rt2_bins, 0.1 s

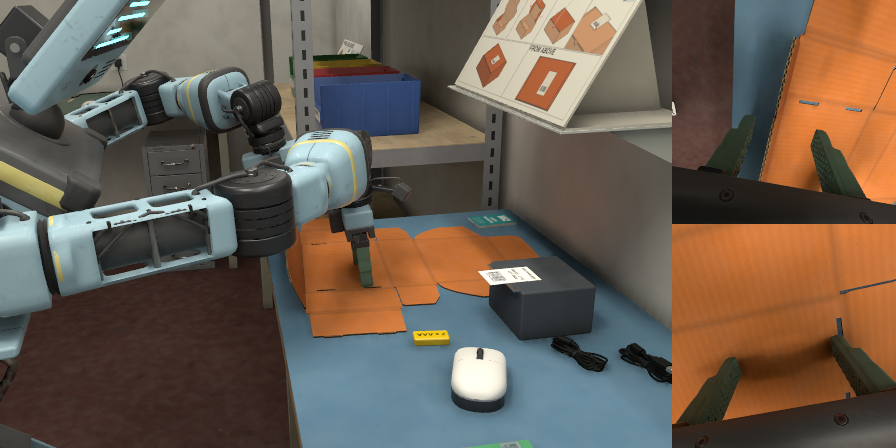R 630 43 16, 10 -2 -99, -19 -98 0, 89. L 542 219 83, 23 -6 -97, 95 -19 24, 56. Base. Camera 291 -1000 474, 26 91 -32, 96 -28 -3

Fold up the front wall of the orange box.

0 128 128 128 128 128 128 49 131 127 121 129 136 128 126 128 128 128
